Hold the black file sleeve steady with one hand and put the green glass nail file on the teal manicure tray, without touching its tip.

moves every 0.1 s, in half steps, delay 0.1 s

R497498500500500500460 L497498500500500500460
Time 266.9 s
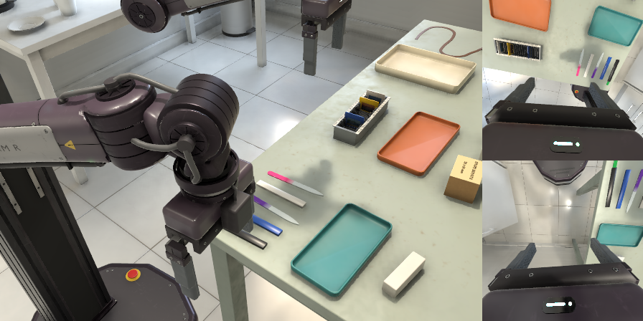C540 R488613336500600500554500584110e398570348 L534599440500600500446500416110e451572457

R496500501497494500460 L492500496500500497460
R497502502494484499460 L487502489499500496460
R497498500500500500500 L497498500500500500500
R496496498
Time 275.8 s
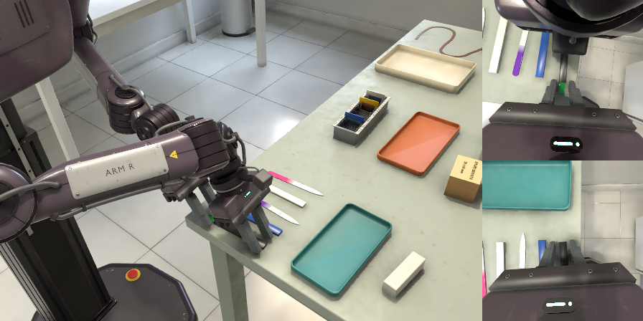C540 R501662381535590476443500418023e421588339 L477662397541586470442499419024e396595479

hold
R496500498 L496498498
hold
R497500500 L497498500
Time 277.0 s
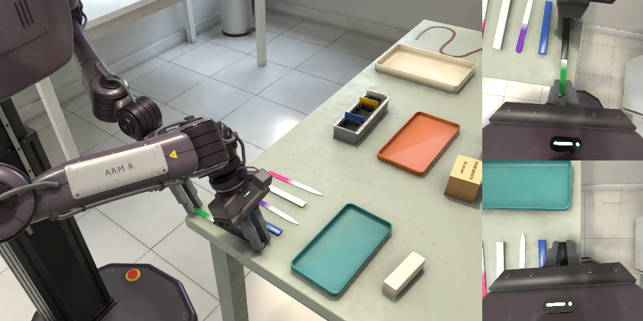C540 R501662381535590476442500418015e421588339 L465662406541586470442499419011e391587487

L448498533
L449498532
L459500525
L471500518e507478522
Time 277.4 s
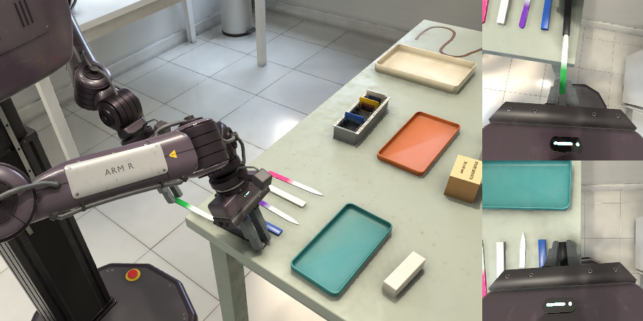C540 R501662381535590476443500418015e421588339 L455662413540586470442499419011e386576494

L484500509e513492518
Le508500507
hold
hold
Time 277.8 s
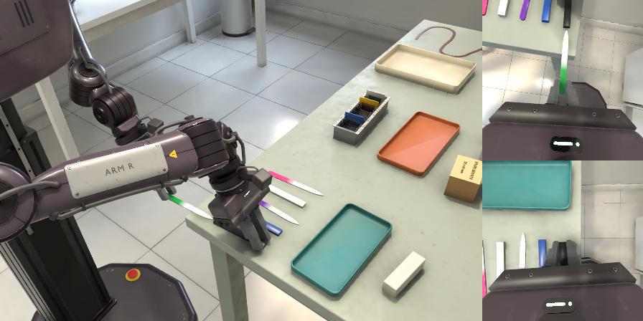C540 R501662381535590476443500418015e421589339 L452662415540586470442499419011e387573497

hold
L498498501
L502492506e510496510
L507480512e530492528
L526468526e562486551
L556456539e587476565
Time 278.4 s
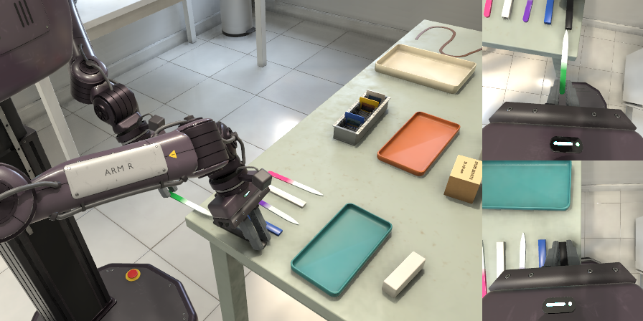C540 R501662381535590476443500418015e421588339 L453660417541586470442499419011e390572500

L580454535e585478555
L595464522e571494532
L599474507502506499500
L595480495500520497500
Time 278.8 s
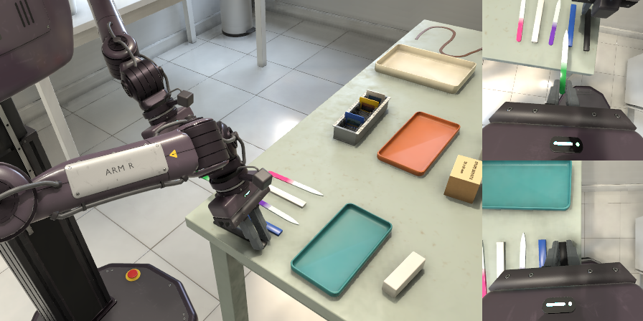C540 R501662381535590476442500418015e421588339 L473651424540586470441500419011e411569512

L592486487500530497500
L590490481502536499500
L590492474502538499500e618528488
L587494466502538499500e619522480
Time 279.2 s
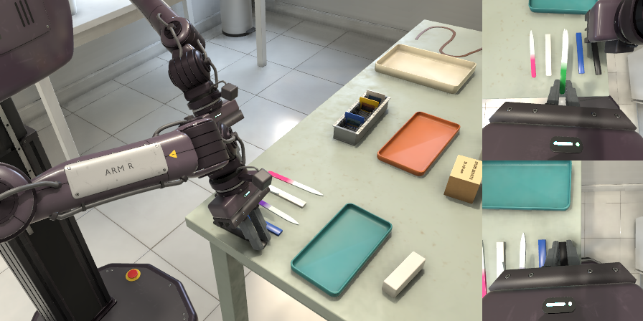C540 R501662381535590476443500418015e421588339 L494648420535586462424502435011e433575511

L586496462500538497500
L584498459500538497500
L580498454500538497500
L575498450500538497500
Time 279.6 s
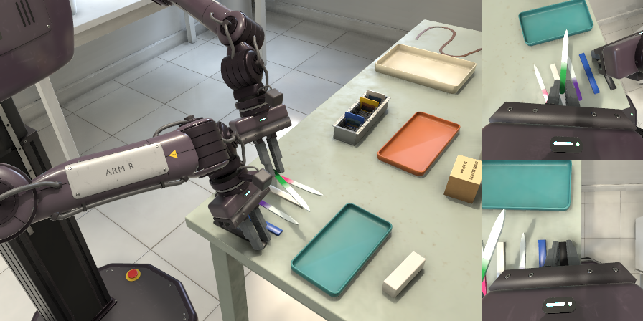C540 R501662381535590476443500418015e421588339 L512648413525586455410503456011e451579505

L571500448500538497500
L565502447499538496500
L558502448499538496500
L551502451502536496500
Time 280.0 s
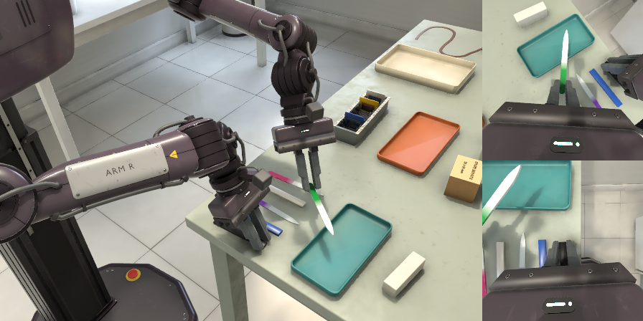C540 R501662381535590476442500418015e420588339 L530649400511585449401506488011e472584487

L543502454502536496500
L534504458499538496500
L524504465499538496500
L516506471502536496500
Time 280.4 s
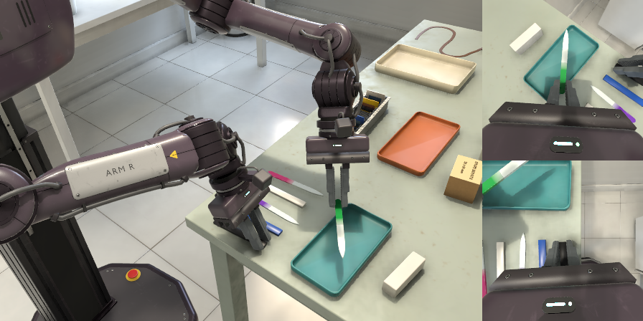C540 R501662381535590476442500418015e420589339 L539651390498585448402508517011e484582470

L509506479502534496500
L502504486500530497500
L500502493500524497500
L498500497500516497500
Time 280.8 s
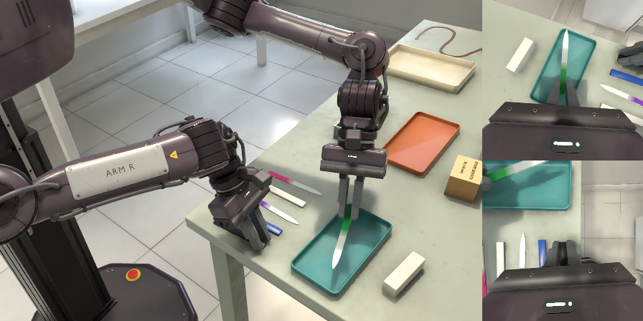C540 R501662381535590476442500418015e420589339 L541652386487586450409510541011e490579460

L496500501502508499500
hold
L497498500
L496498498500500500500
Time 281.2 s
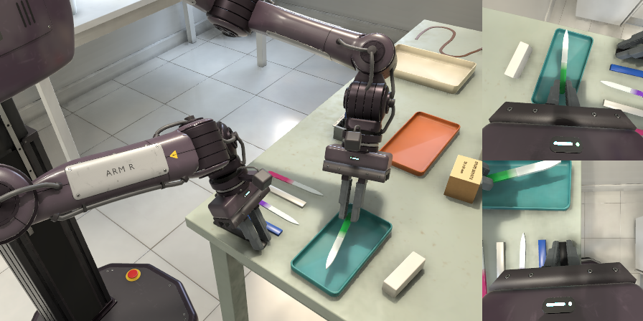C540 R501662381535590476442500418015e420589339 L541653386485586452412510546011e491578459

hold
L496508501
L496522501
L494530499498502501500
L494528499
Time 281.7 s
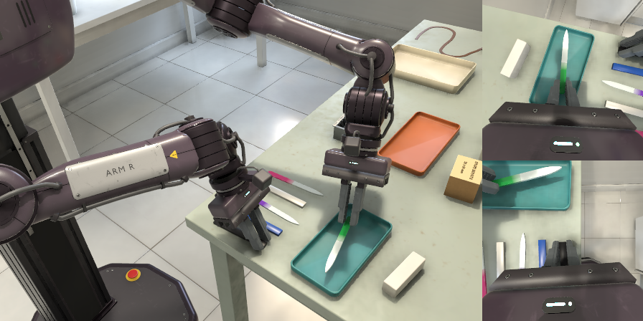C540 R501662381535590476442500418015e420589339 L541657386484586451412510547011e491578456

L497520500499500498500
L497510500
L496504501
hold
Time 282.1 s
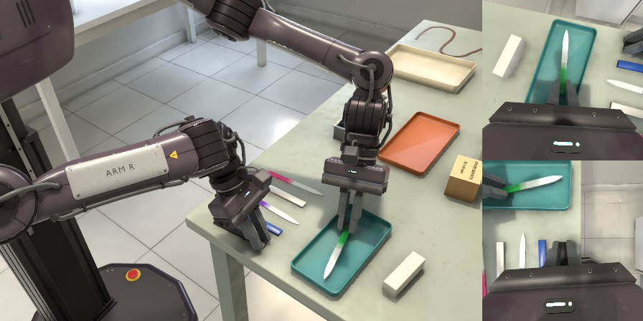C540 R501662381535590476442500418015e420589339 L541661386484586451412511547011e491579455

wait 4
L494496499
hold
hold
hold
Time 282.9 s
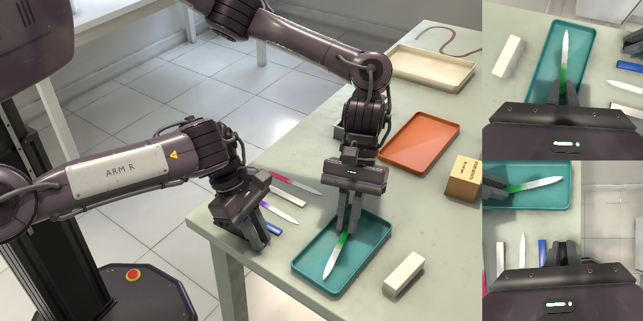C540 R501662381535590476442500418015e420589339 L540661386484586451412511547011e490579456

R497500500500502500513 L497498500500500500510
L497498500500500500509
hold
hold
hold
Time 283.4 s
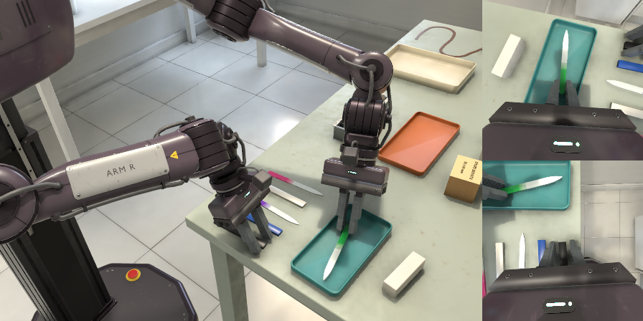C540 R501662381535590475442500419028e420589339 L541661386484586451412511547019e491579455

L496496501
R497488500 L496488501
R498474497 L496476501
R497454490500500500512 L496456501502500499520
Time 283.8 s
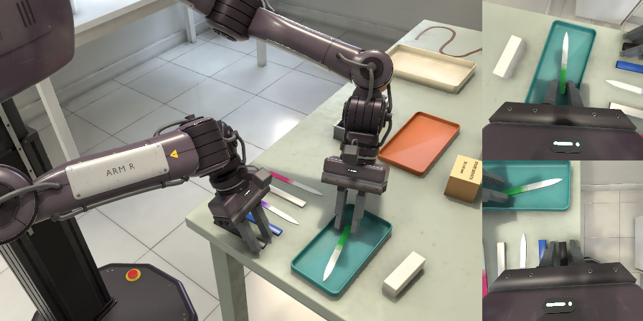C540 R501661381535590475442500419028e420589339 L541659386484586451412511547020e491579456

R495430479 L496434501
R494418465 L497418500
R495422452 L497416500e516470518
R498436450500500500500 L497426500e519464519
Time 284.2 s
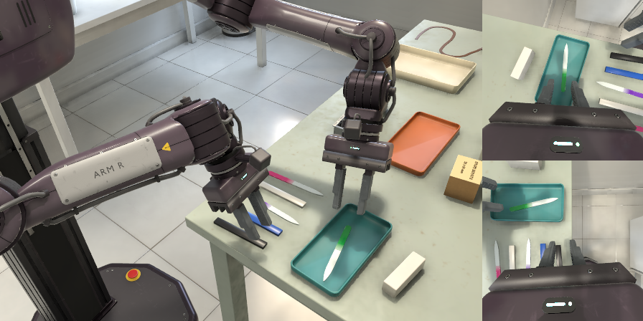C540 R501646375535590476442500419033e417591338 L541644386485586451412511547040e491577461

R498454457e479520513 L497444500e517466513
R496472471 L494464499e511478505
L496484501e506490498
R498496497
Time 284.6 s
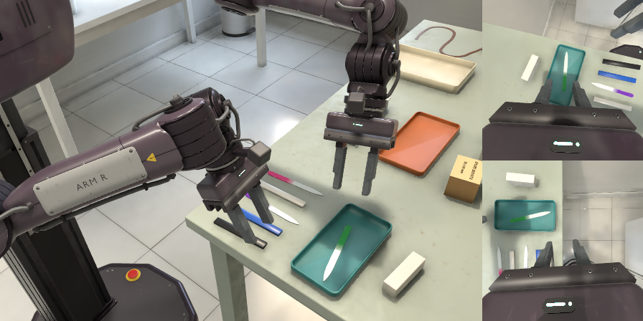C540 R500637367535591476442501418040e412596340 L540634386485586452412511547040e494570465

L497498500
R497498500
hold
hold
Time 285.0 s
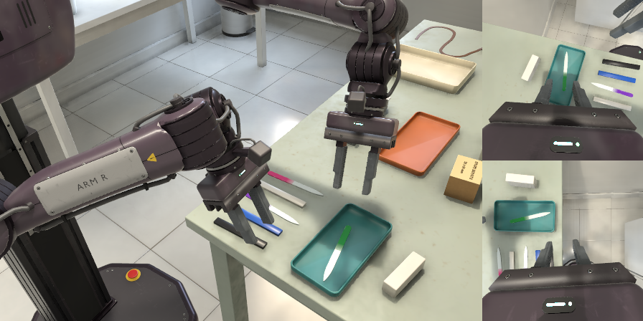C540 R500637367535591476442500419040e412596340 L540634386484586451412511547040e494570466

hold
hold
hold
L497498500
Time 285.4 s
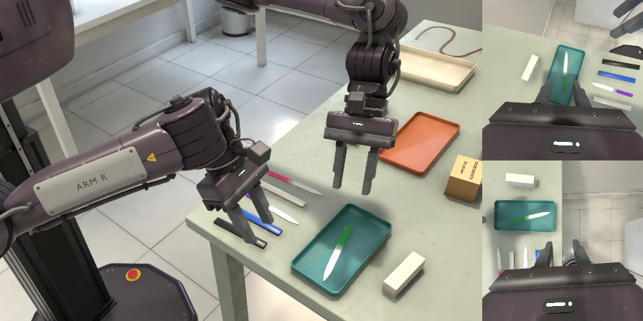C540 R500637367535591476442500419040e412596340 L540634386484586451412511547040e494570466

hold
hold
hold
hold
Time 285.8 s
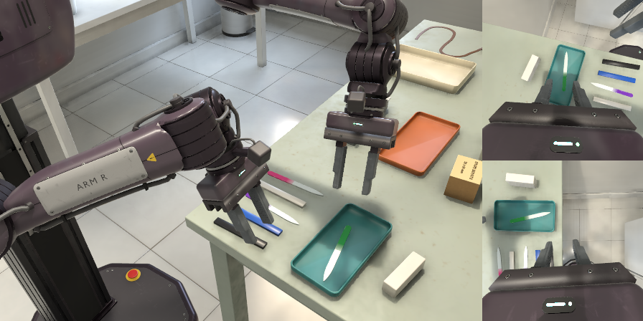C540 R500637367535591476442500419040e412596340 L540634386484586451412511547040e494570466

done
